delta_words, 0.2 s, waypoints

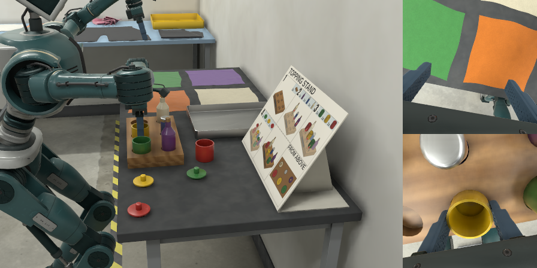R -197 591 1338, -1 100 0, 16 0 -99, 57. L -241 392 1891, 24 97 4, 16 0 -99, 110. Base. Camera 1448, 0 41 91, 100 -1 0

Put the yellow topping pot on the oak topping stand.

R down 1 open 25 L right 0 B500500500
